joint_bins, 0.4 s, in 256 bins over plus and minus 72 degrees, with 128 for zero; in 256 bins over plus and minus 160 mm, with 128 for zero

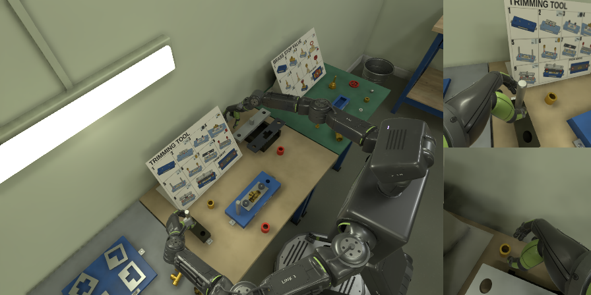R joints 82 21 -87 32 94 -42 23, 747 -199 70, 4 37 -93, 99 -13 -1, 46, tips 15 16 124, 24 77 125, 6 77 125, -10 40 66, -21 39 60. L joints 83 60 -99 65 144 -44 -17, 588 338 80, -7 -63 -77, -99 12 -1, 40, tips 15 -19 124, 23 -74 125, 7 -74 125, -10 -40 66, -21 -39 60. Torso joints 443. Base. Camera 167 585 1143, 39 -47 -79, -81 -58 -6

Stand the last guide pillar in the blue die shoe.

128 128 128 128 128 128 128 122 128 128 128 128 128 128 128 128 128 128 128 128 128 128 128 128 128 128 128 128 128 128 82 128 124 128 128 132 128 128 132 128 128 128 128 128 128 128 128 128 128 128
